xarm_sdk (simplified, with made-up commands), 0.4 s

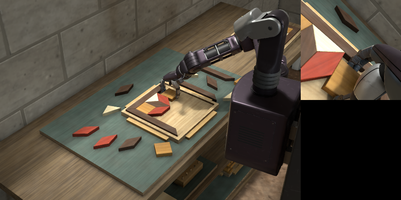R 496 -363 867, 0 0 -100, 98 -17 0, 51, tips 13 7 104, 20 70 105, 5 71 105, -9 36 47, -18 35 43. Base. Camera -150 959 1924, 39 -70 -60, -88 -48 -1
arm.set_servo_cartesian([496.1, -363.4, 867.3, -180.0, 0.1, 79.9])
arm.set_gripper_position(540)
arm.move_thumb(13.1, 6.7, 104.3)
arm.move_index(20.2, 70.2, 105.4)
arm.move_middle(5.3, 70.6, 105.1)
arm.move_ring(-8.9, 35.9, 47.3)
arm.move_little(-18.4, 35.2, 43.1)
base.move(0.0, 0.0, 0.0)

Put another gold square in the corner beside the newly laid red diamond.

arm.set_servo_cartesian([495.9, -362.1, 866.0, -179.9, 0.1, 80.0])
arm.set_gripper_position(639)
arm.move_thumb(12.6, 2.0, 104.3)
arm.move_index(20.1, 74.7, 105.4)
arm.move_middle(5.2, 75.0, 105.3)
arm.move_ring(-9.1, 36.2, 47.2)
arm.move_little(-18.1, 35.2, 43.1)
base.move(0.1, 0.0, 0.0)
